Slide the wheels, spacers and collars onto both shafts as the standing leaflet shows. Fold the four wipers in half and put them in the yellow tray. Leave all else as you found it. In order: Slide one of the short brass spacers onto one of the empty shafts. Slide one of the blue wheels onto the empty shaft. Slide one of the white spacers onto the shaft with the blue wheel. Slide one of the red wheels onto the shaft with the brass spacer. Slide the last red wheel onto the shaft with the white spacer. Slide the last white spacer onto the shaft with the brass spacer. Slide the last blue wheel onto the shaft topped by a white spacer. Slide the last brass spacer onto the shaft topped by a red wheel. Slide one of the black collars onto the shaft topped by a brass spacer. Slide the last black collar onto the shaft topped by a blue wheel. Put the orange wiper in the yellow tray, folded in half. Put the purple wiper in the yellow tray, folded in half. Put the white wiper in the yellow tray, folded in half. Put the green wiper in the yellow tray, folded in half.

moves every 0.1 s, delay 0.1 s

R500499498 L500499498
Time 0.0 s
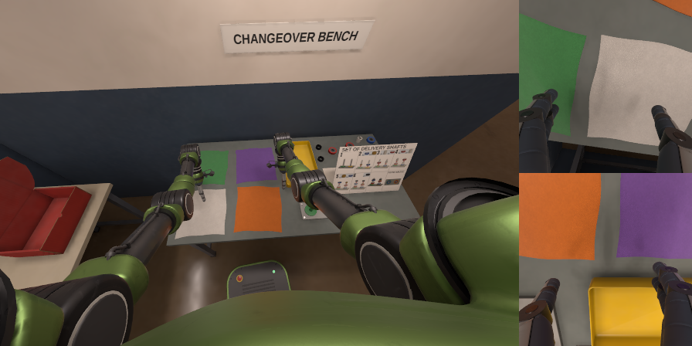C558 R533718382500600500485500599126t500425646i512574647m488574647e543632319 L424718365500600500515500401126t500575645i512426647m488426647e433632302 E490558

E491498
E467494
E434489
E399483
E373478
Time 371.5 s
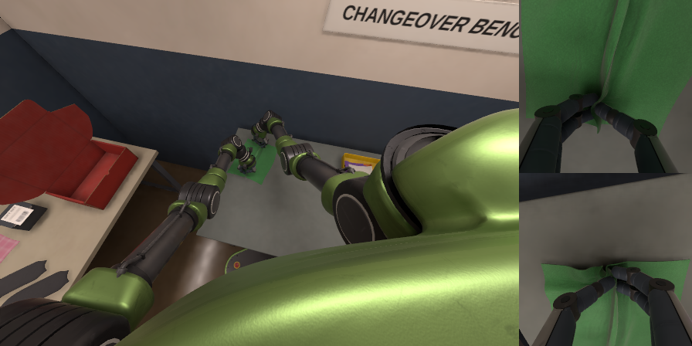C563 R502718416501600500595499469000t500505640i512516644m488520644e534630331 L486718368499600501595501469000t500494640i512482644m488481644e456627294 E478562

Rm500484495
hold
hold
Ri500480492m500483494 Lm500518494
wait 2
R500501497 L500500497
R500500497
L500499497
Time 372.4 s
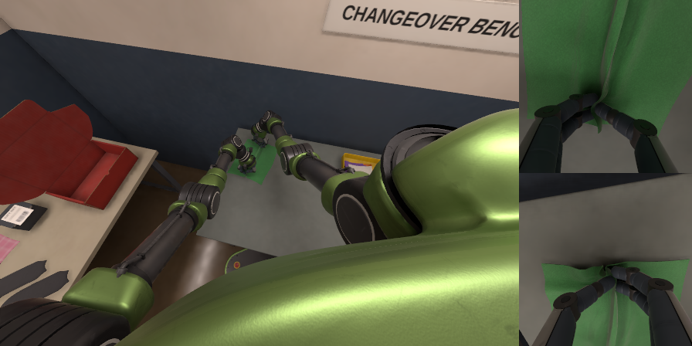C563 R502718416502600500595498469000t500504641i512516645m488520644e534630331 L487718367499600501595501468000t500494640i512482644m488481644e456628294 E478562

R500499498 Lt500483488
Rt500519487 L500499496
hold
hold
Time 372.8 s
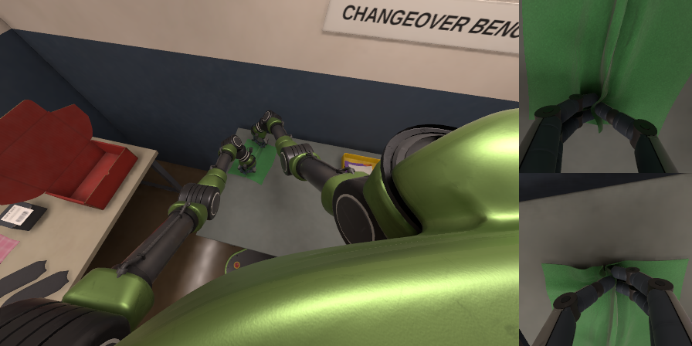C563 R502718415501600500595498469000t500504641i512516645m488520644e534630331 L487718367500600501595501468000t500494640i512482644m488482645e456628293 E478562

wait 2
R500498498 L500498498
R500496498 L500496498
R500494498 L500494498
R500492498 L499493497
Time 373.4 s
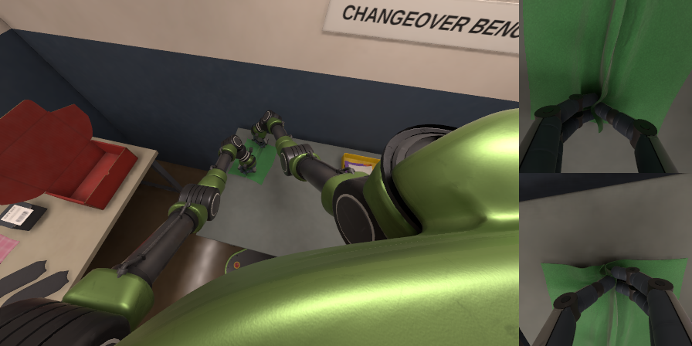C563 R502718415501600500595499469000t500505640i512516645m488519644e534631330 L487717367500600501595501468000t500494640i512482644m488482645e456629293 E478562

R500490498 L499491497
R500489497i500478491 L499490497
R500487498 L499487498
R500486497m500485494 L499486498
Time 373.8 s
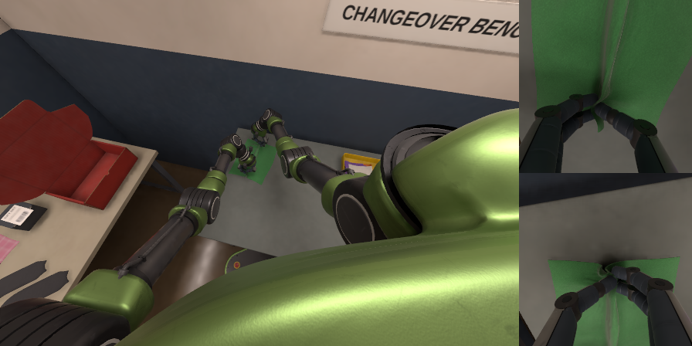C563 R502714415501600500595499469000t500507639i512517646m488518644e534633328 L487714367500600501595501468000t500494640i512482644m488482645e455631291 E478562

R500484499 L499484498
R499482499 L499483498
R499481499 L499481498
R499480498 L499480499
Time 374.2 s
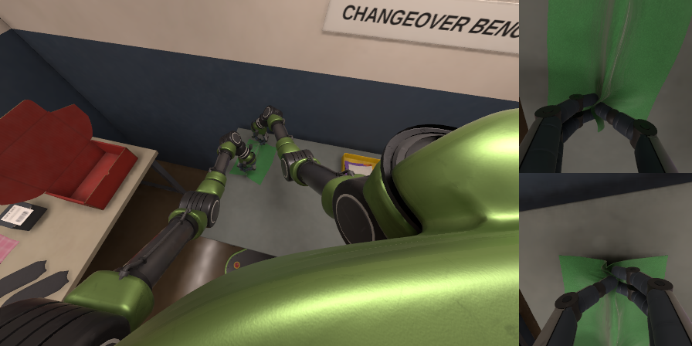C563 R502709415501600500595499469000t500507639i512517646m488517644e535634326 L487709367500600501595501468000t500494640i512482644m488482645e455633288 E478562

R500481498 L499482498
R500483498 L499484498
R500486499 L500486498
R500489499 L500488499
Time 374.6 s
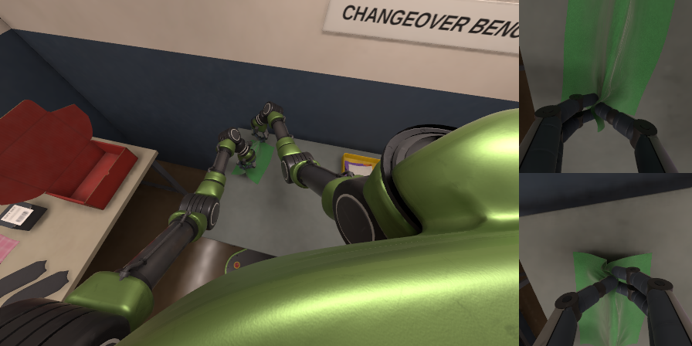C563 R502703415501600500595499469000t500507639i512517646m488517644e535635325 L487703367500600501595501469000t500494640i512482644m488482645e455634287 E478562

R500492499
L499496498
hold
L499499498
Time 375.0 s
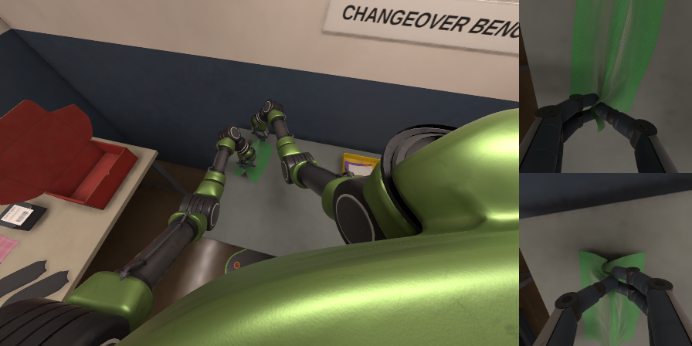C563 R502702415501600500595499469000t500507639i512517646m488517644e535635325 L487702367500600501595501468000t500494640i512482644m488482645e455634287 E478562

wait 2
R499497499 L500497498
R499491499e499489503 L500490498e500489503
R499481499e499480503 L499481498e500480502
R500471499e499472503 L499472499e500472503
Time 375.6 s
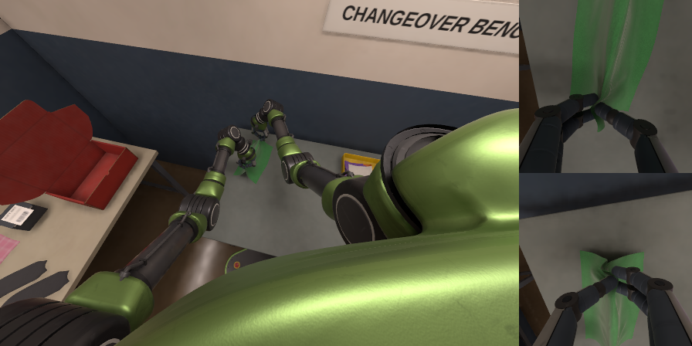C563 R502701415501600500595499469000t500507639i512517646m488517644e535635325 L487701366500600500595501468000t500494640i512482644m488482645e455634287 E478562

R500466498e499471502 L499467498e500471502
R500468498e499471502 L499468498e500471502
R500470498e499471503 L500470498e500471502
R500474498e499470503 L499474498e500471503
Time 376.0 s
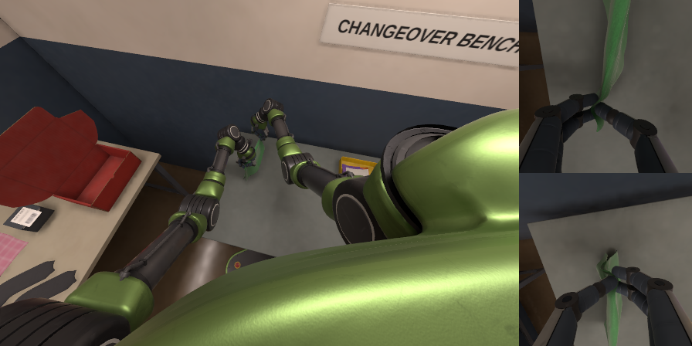C563 R502700415501600500595499469000t500507639i512517646m488517644e535636325 L487700367500600501595501468000t500494640i512482644m488482645e455635287 E478562

R500479499e499470504 L499480498e500470503
L499488498
hold
hold
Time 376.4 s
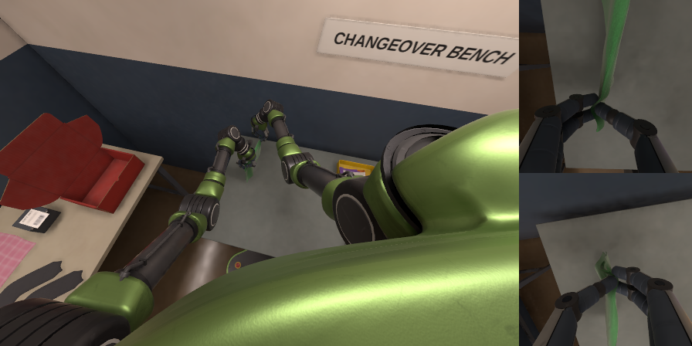C563 R503702415501600500595499469000t500507639i512517646m488517644e535635325 L487702367500600501595501468000t500494640i512482644m488482645e455634287 E478562

hold
hold
R499498498
hold
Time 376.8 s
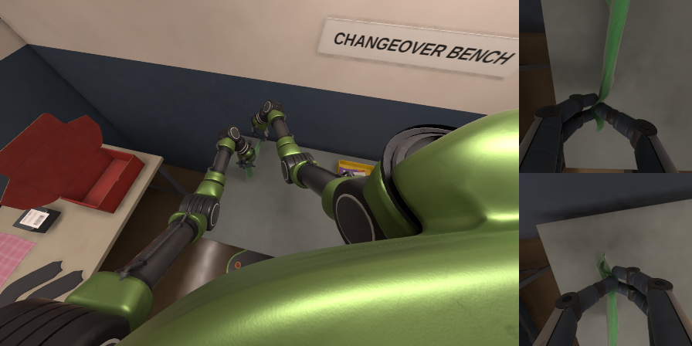C563 R503702415501600500595499469000t500507639i512517646m488517644e535635325 L487702367500600501595501468000t500494640i512482644m488482645e455634287 E478562

hold
hold
hold
hold
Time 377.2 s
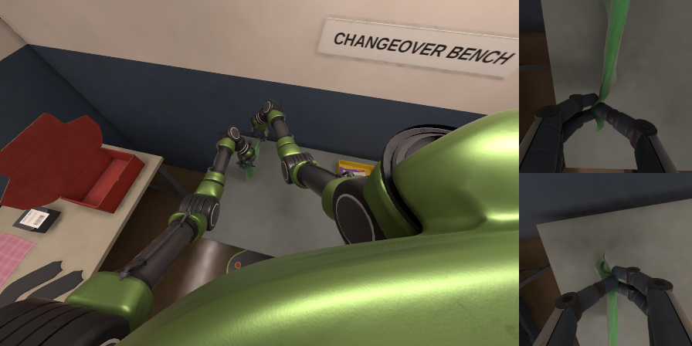C563 R502702415501600500595499469000t500507639i512517646m488517644e535635325 L487702367500600501595501468000t500494640i512482644m488482645e455634287 E478562

hold
hold
hold
R499497494500499500500 L502497493500498500500
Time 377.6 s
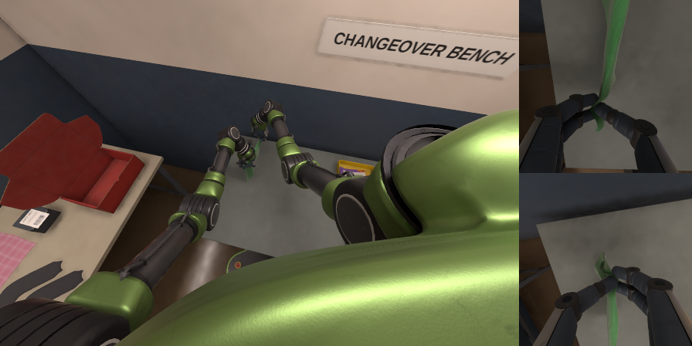C563 R502702415501600500595499469000t500507639i512517646m488517644e535635325 L487702367500600501595501468000t500494640i512482644m488482645e455634287 E478562

R498495489501497501500 L504496486500496499500
R497493481501494501500 L507493477500493499500
R496491475500491501500 L510492470500492499500
R495490471500490501500 L512490467500490500500
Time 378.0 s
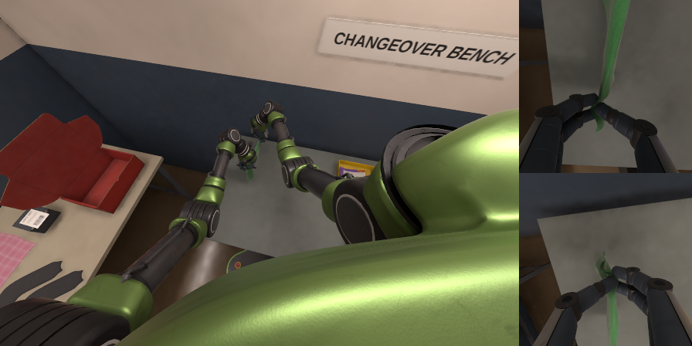C563 R502700410500600500597500474000t500507639i512517646m488517644e536639320 L489700361500600501597500475000t500494640i512482644m488482645e454640279 E478562

R494489470500489500500 L512490465500490500500
R494489470500489500500 L512490466500490500500
R494490470500489500500t500516489 L512490467499490500500
R494490470499490500500 L512491468499490500500
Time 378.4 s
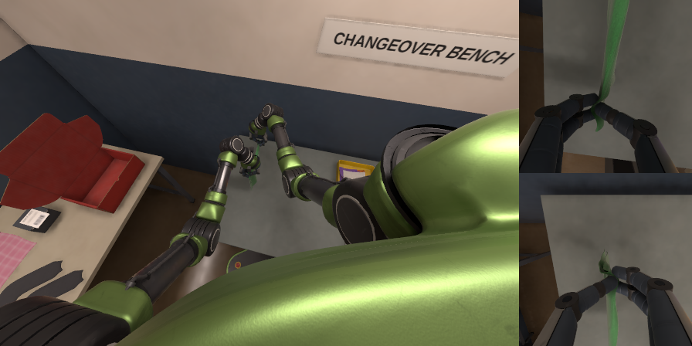C563 R500697401500600501599500487000t500507639i512517646m488518645e536644314 L493697350500600501599500486000t500494640i512482644m488482645e454647268 E478562

R494490470499490500500 L512491468500489500500
R494491472500491500500 L511491471500491500500
R495492475500492500500 L509492474500492500500
R496493481500493500500 L508494480500494500500
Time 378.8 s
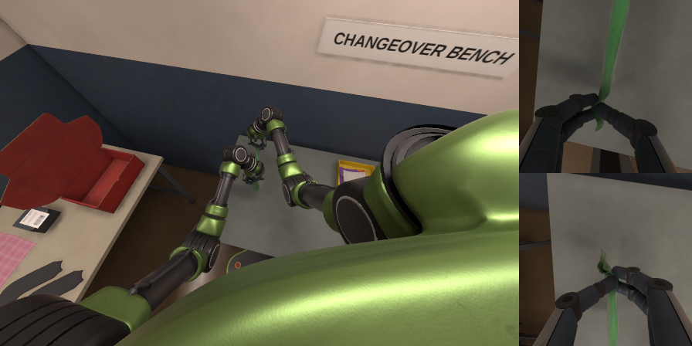C563 R498694392500600501600500497000t500507639i512517646m488518645e536647307 L496694341500600500600500497000t500494640i512482644m488482645e454651259 E478562

R497495486 L505496485500495499500
R498497492500497500500 L503497491
hold
hold
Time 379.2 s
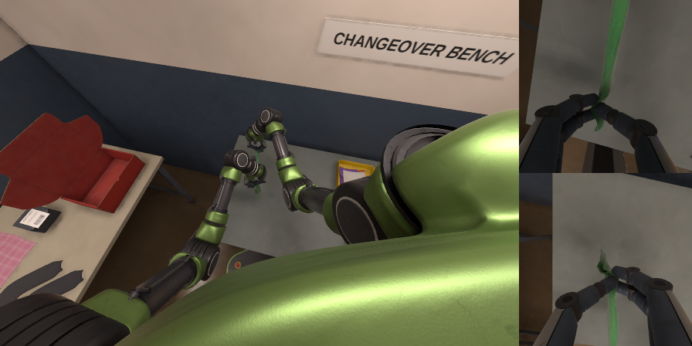C563 R497693388500600501600500502000t500507639i512517646m488518645e536648305 L498693337501600501600499502000t500494640i512482644m488482645e453652256 E478562

hold
hold
B499497499
B496489495
B492478491
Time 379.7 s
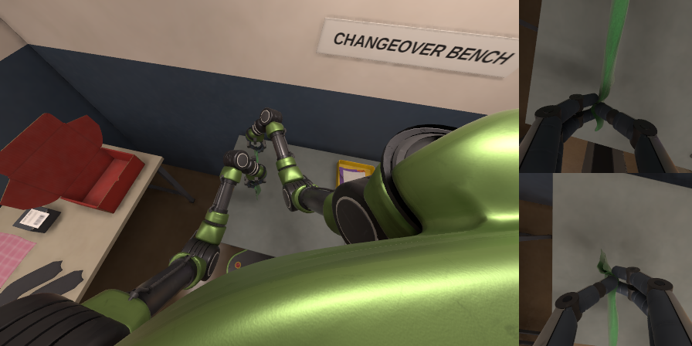C563 R497693388500600500600500502000t500507639i512517646m488518645e538648305 L498693337501600500600499502000t500494640i512482644m488482645e455652256 E478562

L503500499500500501500 B488468486
L506500499 B485459483
B482451479
B480445476
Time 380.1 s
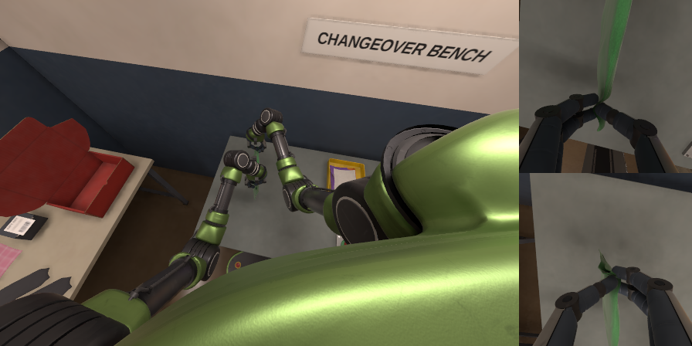C563 R498693388500600500600500502000t500507639i512517646m488518645e542648305 L499693337500600500600499501000t500494640i512482644m488482645e458652256 E478562

B478441474
B477439474
B476438473
B477440473
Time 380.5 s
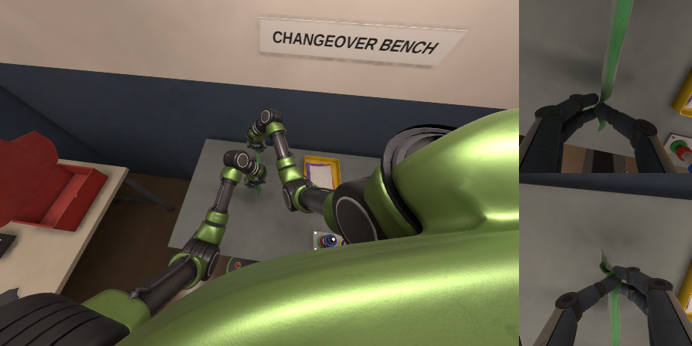C563 R497693388500600500600500502000t500507639i512517646m488518645e541648304 L498693337500600500600500502000t500494640i512482644m488482645e457652256 E478562

B478443475
B480447477
B482453480
B486461483
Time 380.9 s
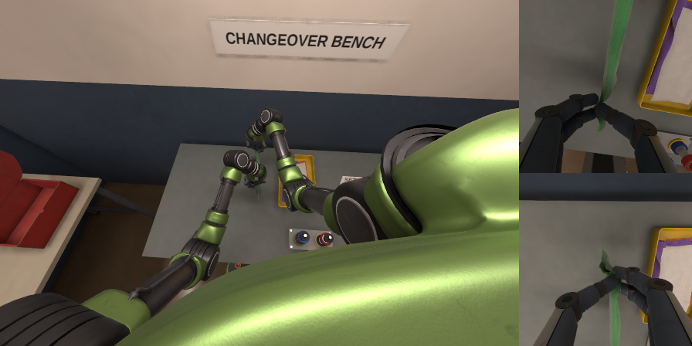C563 R496693388500600500600500502000t500508639i512517646m488518645e538648305 L497693337500600500600500502000t500494640i512482644m488482645e454652256 E478562

B490471487
L497499498 B493481491
hold
hold
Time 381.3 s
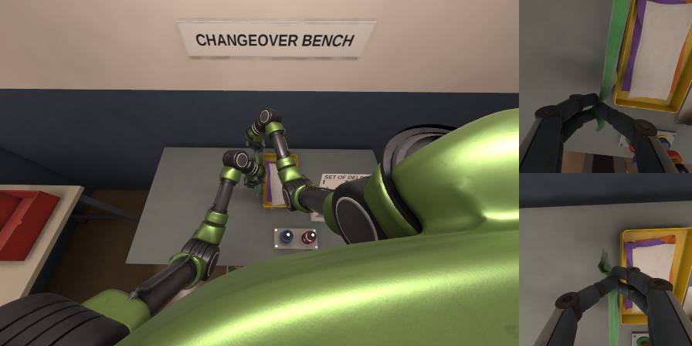C563 R495693388500600500600500502000t500508639i512517646m488518645e534648305 L496693337500600500600500502000t500494640i512482644m488482645e451652255 E478562

hold
hold
hold
hold
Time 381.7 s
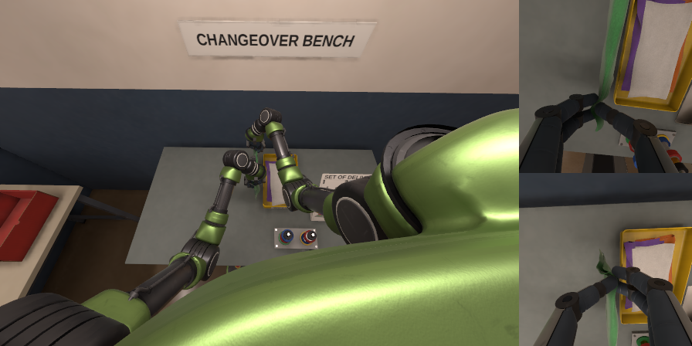C563 R497693388500600500600500502000t500508639i512517646m488518645e538648305 L498693337500600500600500502000t500494640i512482644m488482645e455652256 E478562

hold
hold
hold
hold
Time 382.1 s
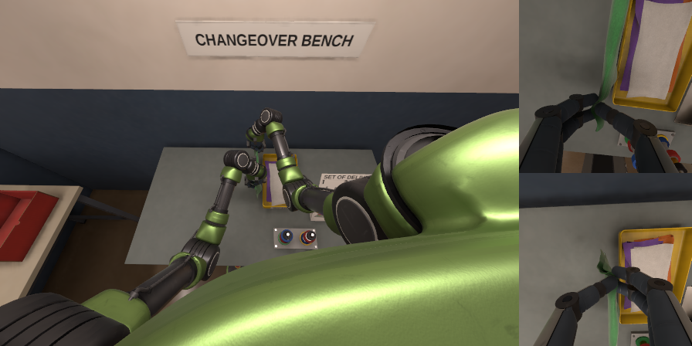C563 R497693388500600500600500502000t500508639i512517646m488518645e536648305 L498693337500600500600500502000t500494640i512482644m488482645e453652256 E478562

hold
hold
hold
hold
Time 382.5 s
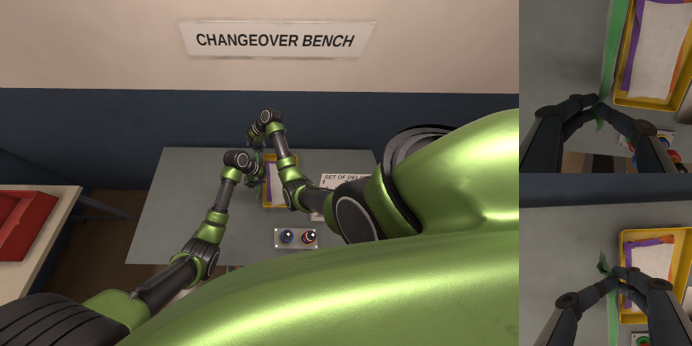C563 R497693388500600500600500502000t500508639i512517646m488518645e537648305 L498693337500600500600500502000t500494640i512482644m488482645e454652256 E478562

hold
hold
hold
hold
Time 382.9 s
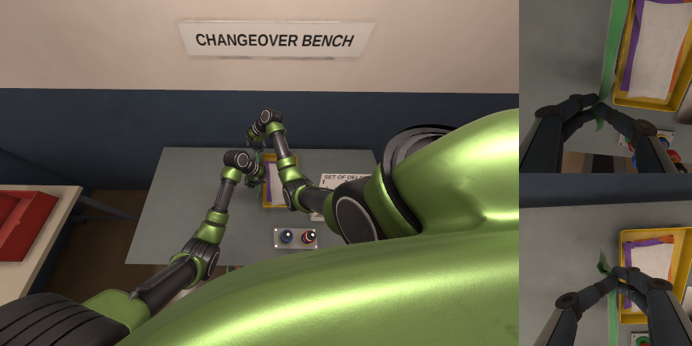C563 R497693388500600500600500502000t500508639i512517646m488518645e536648305 L498693337500600500600500502000t500494640i512482644m488482645e453652256 E478562

hold
hold
hold
hold
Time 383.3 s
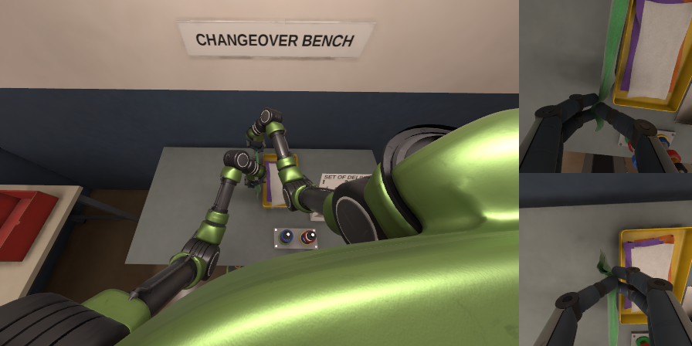C563 R497693388500600500600500502000t500508639i512517646m488518645e536648305 L498693337500600500600500502000t500494640i512482644m488482645e453652256 E478562

hold
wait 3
R503499499 L503499499
R508499500 L507500500
R514500501 L513500501
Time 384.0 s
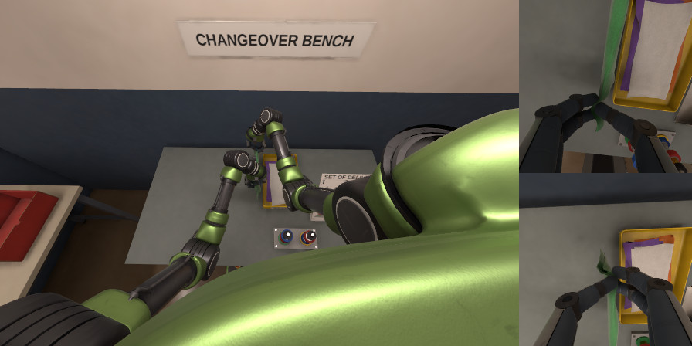C563 R497693388500600500600500502000t500508639i512517646m488518645e537648305 L498693337500600500600500502000t500494640i512482644m488482645e454652256 E478562

R518501502 L517501501
R520502502 L520502502500500500500
R520503502499500500500 L520504501
R519506501 L519507501
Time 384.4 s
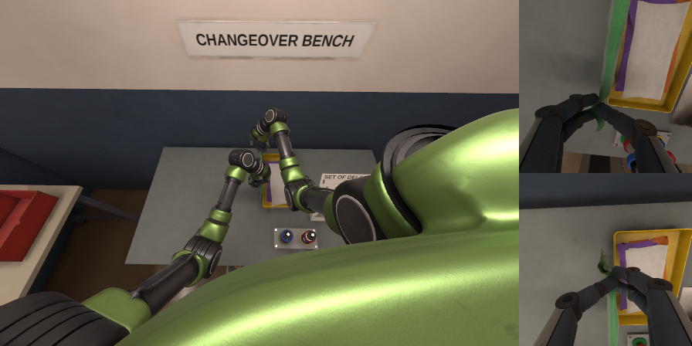C563 R503694389500600500600500502000t500508639i512517646m488518645e539649305 L504694338500600500600500501000t500494640i512482644m488482645e456651258 E478562

R517509501 L517509500
R515513500 L515512500
R514514500 L513514499
R514514500501500499500 L514515499500500499500
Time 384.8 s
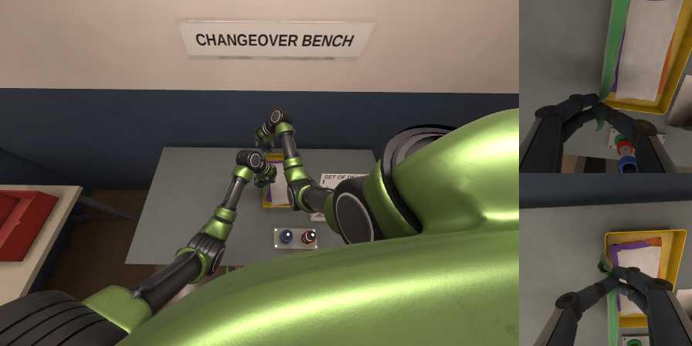C563 R509698390500600499600500502000t500508639i512517646m488518645e540649305 L510697339500600500600500501000t500494640i512482644m488482645e458650260 E478562

R514514500501500498500 L514514499500500498500
R514513499501500497500 L515514499500500497500
R515513499500500496500 L515513499501500496500
R516513499500500496500 L516513498
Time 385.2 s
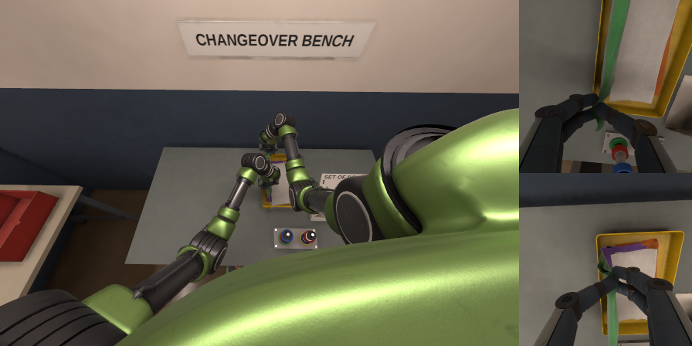C563 R514703390502600500600498502000t500508639i512517646m488518645e542649304 L515703339502600499600498501000t500494640i512482644m488482645e460650260 E478562

R516513499500500496500 L516513498501500497500
R516512499 L516513498500500497500
R516512498500500497500 L516513498500500497500
R516512498 L516512498500500497500
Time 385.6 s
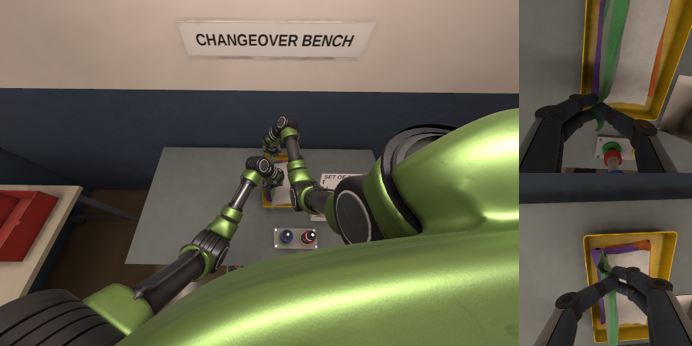C563 R520707390505600500600495502000t500508639i512517646m488518645e543649304 L521707339505600500600495501000t500494640i512482644m488482645e461649261 E478562

R516512498500500497500 L516512498501500497500
R516512498 L516512498501500497500
R516512499501500497500 L516513498501500497500m500517493
R516512499501500497500 L515513498500500497500
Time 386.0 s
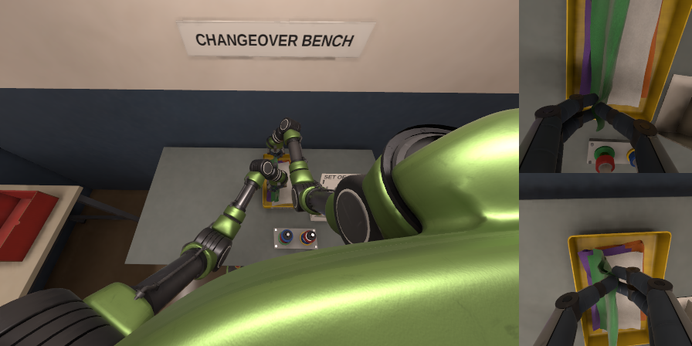C563 R525712389508600500600492502000t500508639i512517646m488518645e544650303 L526712338508600500600492501000t500494640i512482644m488482645e463648263 E478562

R516513499 L515513498500500497500
R515513498500500497500 L515513498500500497500
R515513499500500497500 L515513498501500497500
R515513498500500496500 L515513498500500497500
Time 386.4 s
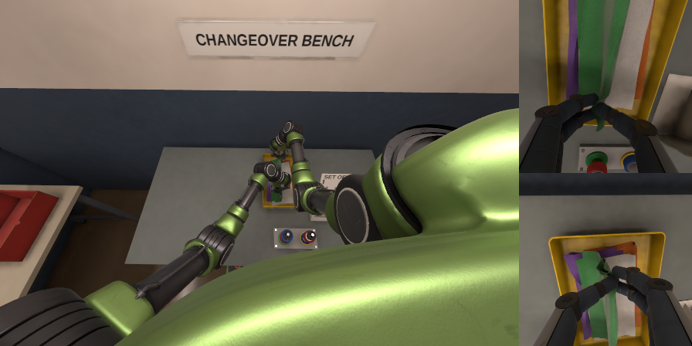C563 R531716389511599500599489501000t500508639i512517646m488518644e545650303 L532717338511599500599489501000t500494640i512482644m488482645e466647265 E478562

R515513499500500496500 L515513498500500496500
R515513498 L515513498500500496500
R515513499501500497500 L515514497501500496500
R515513499501500497500 L515514498
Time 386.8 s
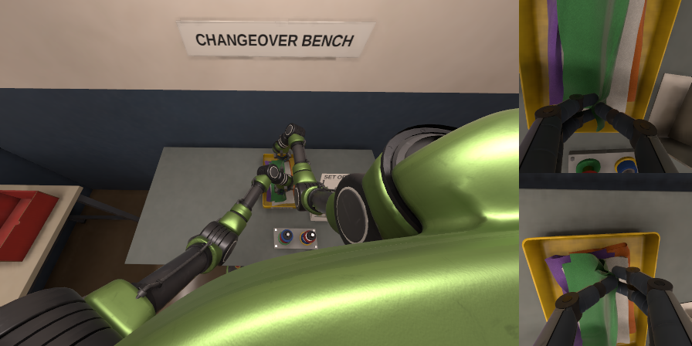C563 R536721389515599500599485501000t500508639i512517646m488518644e546650304 L537721338515599500599485501000t500494640i512482644m488482645e468645267 E478562

R515513498 L515513498501500497500
R514512498500500498500 L514511498
R512510499500500498500 L512510498
R509507499 L509507498500500499500
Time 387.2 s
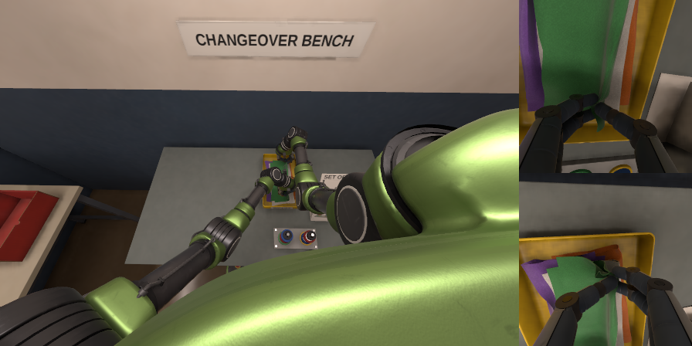C563 R541726389517598500598483501000t500508639i512517646m488518644e547649304 L542726338518598500598482501000t500494640i512482644m488482645e471643269 E478562

R506505499 L506505498
L503502498
R501500499
hold
